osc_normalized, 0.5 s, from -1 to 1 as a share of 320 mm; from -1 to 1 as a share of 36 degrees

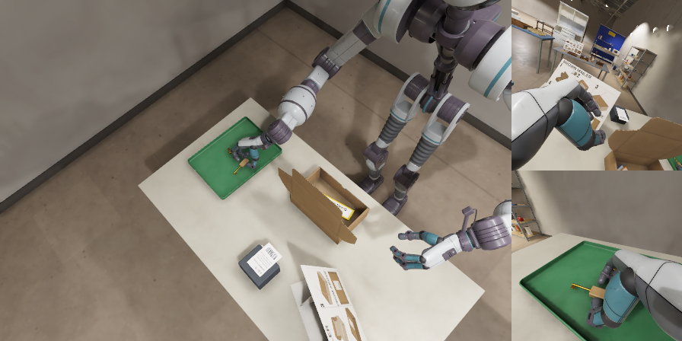R 686 -409 786, 53 12 -84, 24 -97 1, 19, tips 24 30 133, 26 86 135, 8 55 92. L 602 315 1080, 22 -79 -57, -96 -27 -1, 32, tips 21 -32 153, 30 -84 155, 6 -85 154. Base. Camera 1093 352 2291, -25 -41 -88, -74 67 -10

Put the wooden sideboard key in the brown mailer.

[-0.001, 0.000, 0.002, 0.000, 0.000, 0.000, 0.83, 0.000, 0.014, 0.000, 0.003, -0.025, 0.000, 0.000, 0.001, -0.003, 0.000, 0.000, 0.000, 0.000, 0.000, 0.000, 0.46, 0.000, 0.000, 0.000, 0.000, 0.000, 0.000, 0.000, 0.000, 0.000, 0.000, 0.000, 0.000]
